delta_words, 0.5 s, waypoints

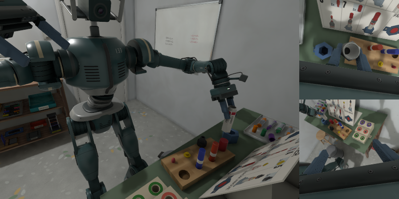R -222 46 338, 74 68 -4, -17 13 -98, 110. L 339 318 537, 27 85 -45, -85 -1 -52, 33. Base. Camera 496, 1 43 90, 100 -2 0

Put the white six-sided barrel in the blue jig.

L right 62 down 38 away 58 tipaway 1 ccw 6 tipright 1 close 11
